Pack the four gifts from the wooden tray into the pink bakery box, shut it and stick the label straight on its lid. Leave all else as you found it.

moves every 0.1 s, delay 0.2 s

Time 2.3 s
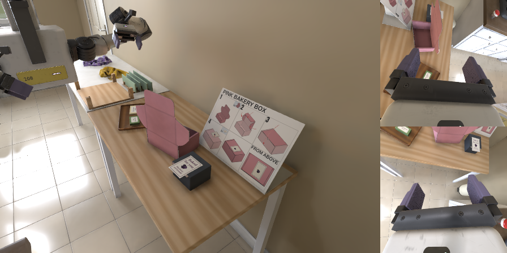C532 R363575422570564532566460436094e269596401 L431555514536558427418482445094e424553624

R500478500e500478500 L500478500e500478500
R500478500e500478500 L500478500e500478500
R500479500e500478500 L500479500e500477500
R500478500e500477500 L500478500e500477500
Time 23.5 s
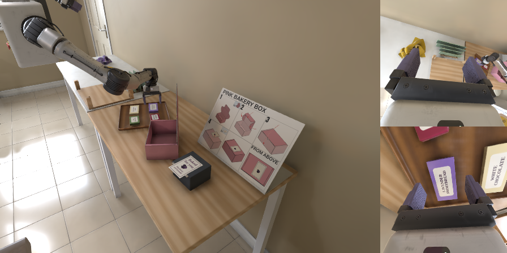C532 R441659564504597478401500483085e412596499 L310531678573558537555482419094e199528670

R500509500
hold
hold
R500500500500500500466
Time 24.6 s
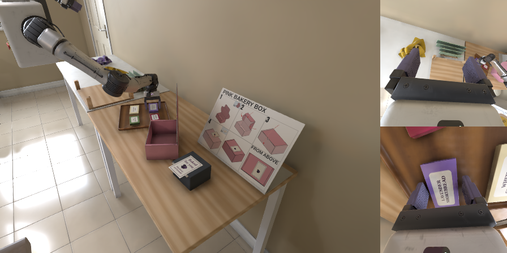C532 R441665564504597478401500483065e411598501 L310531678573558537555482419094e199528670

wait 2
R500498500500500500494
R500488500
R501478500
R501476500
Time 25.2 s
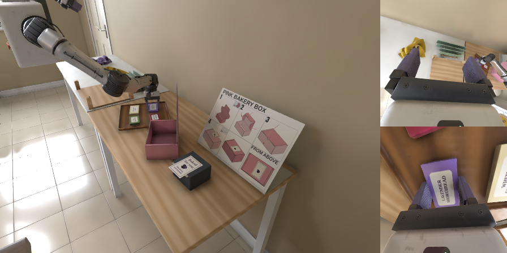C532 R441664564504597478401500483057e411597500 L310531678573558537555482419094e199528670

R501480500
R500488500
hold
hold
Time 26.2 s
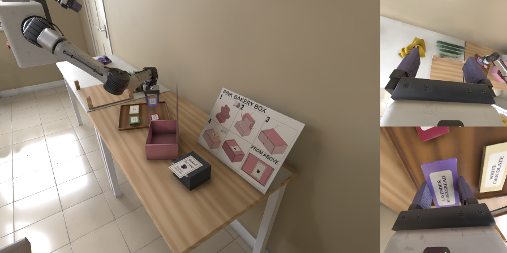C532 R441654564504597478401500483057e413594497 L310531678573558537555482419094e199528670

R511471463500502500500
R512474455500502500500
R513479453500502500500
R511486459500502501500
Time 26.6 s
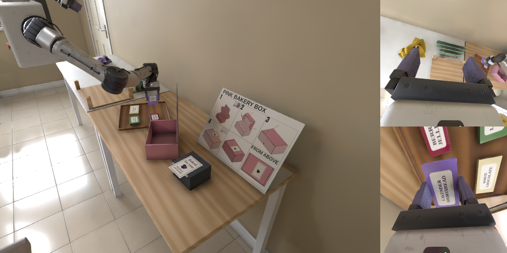C532 R445643551504597478401500485057e414586484 L310531678573558536555482419094e199528670

R509489467
R508492473500501500500
R508493474e497484480
R507494474500501500500
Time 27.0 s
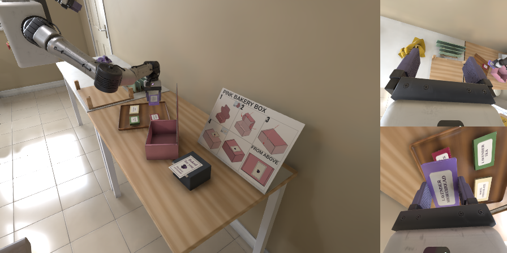C532 R449637535503598478401500487057e412580471 L310531678573558536555482419094e199528670

R507494474
R507496473500501500500
R508495473500501500500
R508495473
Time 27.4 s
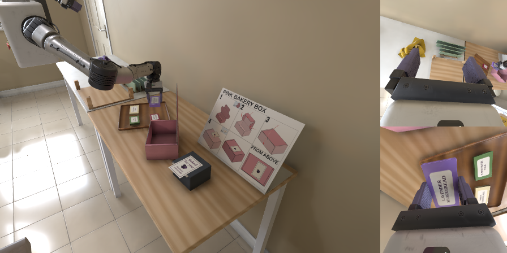C532 R452635524502598478401500489057e410574464 L310531678573558536555482419094e199528670

R507496475499501500500
R506498476
R506498477500501500500
R507497475
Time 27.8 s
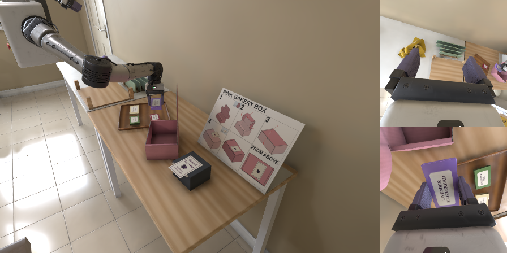C532 R455633513502597477400500490057e408569458 L310531678573558536555482419094e199528670

R507498474500501500500
R508498472500502500500
R509499470
R510500466500501500500
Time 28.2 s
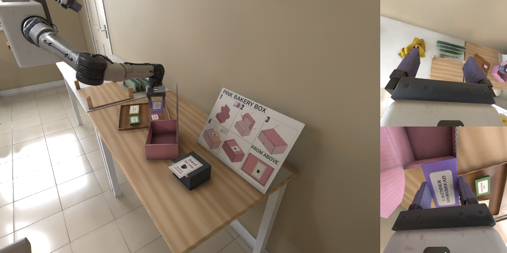C532 R458632502502597478400500492057e406564452 L310531678573558536555482419094e199528670

R511501461500501500500
R512505454500502500500
R513510451500502499500
R512521455500502499500
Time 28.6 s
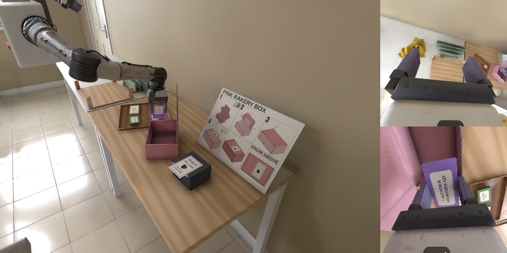C532 R463633487501598478400500494057e403559448 L310531678573558536555482419094e199528670

R510533464500502500500
R505545479
R502551493
R500548500
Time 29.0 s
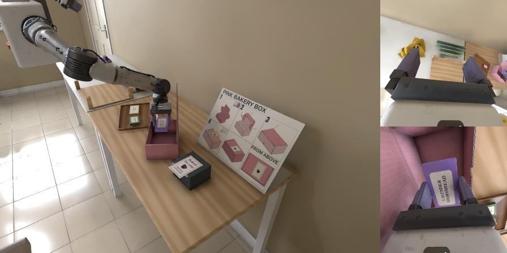C532 R468643469500598478400500497057e402563448 L310531678573558536555482419094e199528670

R499540502
R499528501
R500518501500500500517
R500508501
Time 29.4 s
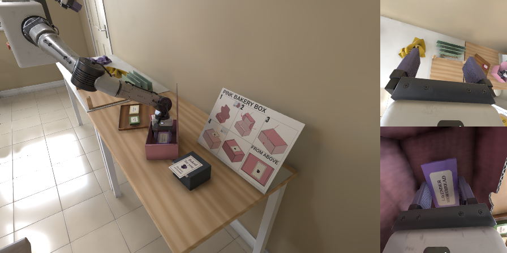C532 R468662468500598478400500497057e403574454 L310531678573558537555482419094e199528670

hold
R500500500
hold
hold
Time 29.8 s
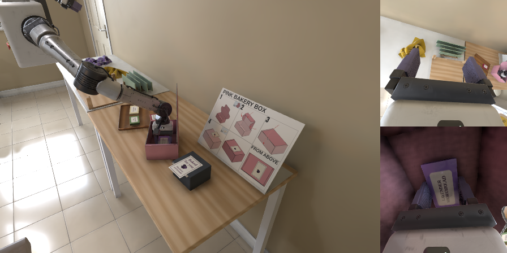C532 R468665468500598478400500497058e403575455 L310531678573558536555482419094e199528670

hold
hold
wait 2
R500490500
R500477500
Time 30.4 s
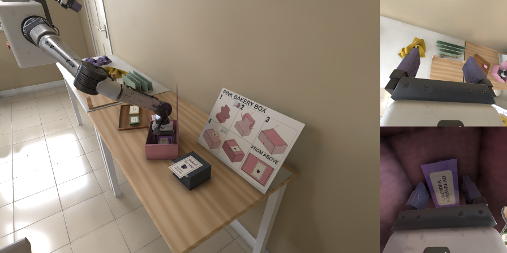C532 R468665468500598478400500497074e403575455 L310531678573558537555482419094e199528670

R501462499
R500452500
R498448505
R493450512500499500500
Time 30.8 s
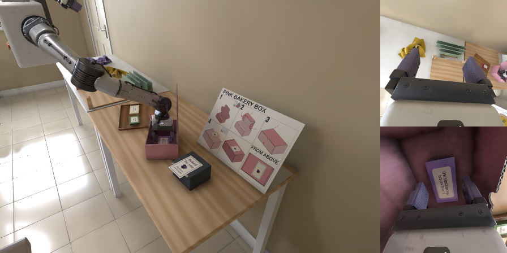C532 R468654468500598478400500497074e402566449 L310531678573558536555482419094e199528670

R485461525
R477473536500498500503
R473485543
R473490543500498501500
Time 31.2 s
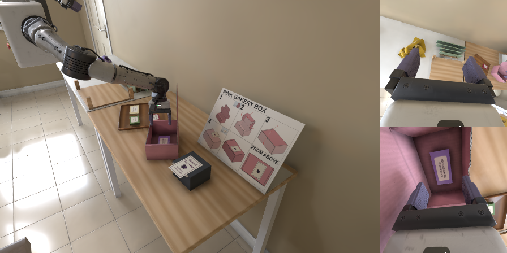C532 R463635476501597478400500496074e400555445 L311531678573558536555482419094e199528670

R476495538
R480498533500499500500
R484500527500499500500
R485500524e505504506
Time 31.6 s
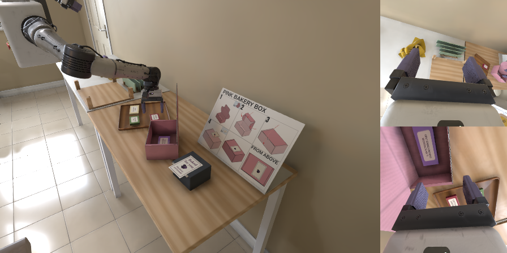C532 R452631492502597477400500493077e401557446 L310531678573558537555482419094e199528670

R486500522500499500500e505504506
R486500522
R485502523500499501500
R485502524
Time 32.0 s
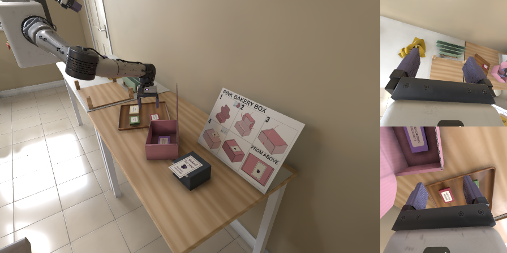C532 R446631503503597477400501492077e403560448 L310531678573558537555482419094e199529670

R486502524501499500500
R486502522501499500500
R487502521500499500500
R488503520500499500503
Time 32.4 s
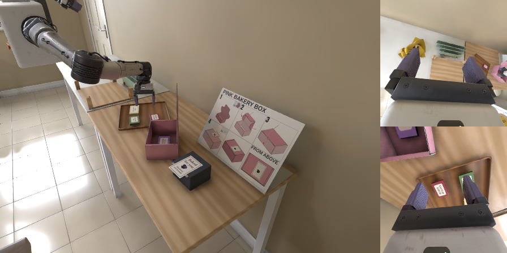C532 R440631513503598478400500490077e405565452 L310531678573558537555482419094e199529670

R487503521500499500500
R486504521500499501500
R486504523500499500500
R485505524500499500500
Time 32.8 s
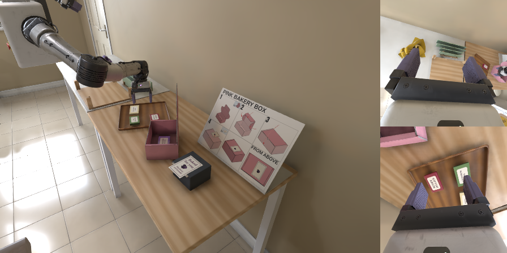C532 R434633522502597478401500489080e407570457 L310531678573558537555482419094e199529670

R485505524500499500500
R485506524500499500500
R485507525500499500500
R483508527500499500500
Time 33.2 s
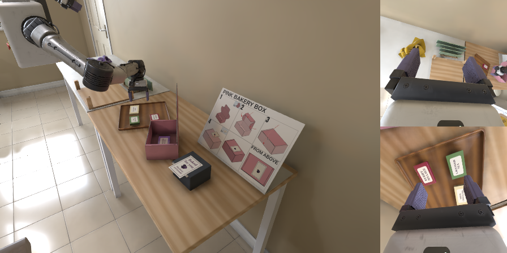C532 R428635531503597478401500487080e409577464 L310531678573558537555482419094e199529670

R479512532500498500500
R476517538500498500503
R476524539500498500500
R478527535
